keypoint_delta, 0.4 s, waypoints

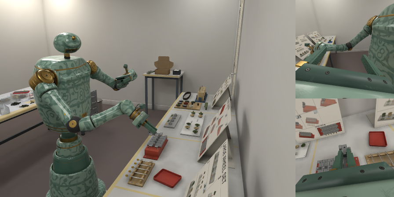R 31 515 1110, 77 59 -24, -30 1 -95, 13. L -207 312 1437, -39 7 -92, -88 25 39, 110. Base. Camera 1469, 0 28 96, 100 1 0

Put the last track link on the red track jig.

R500500500496501487504501512 L500500500 B493516482
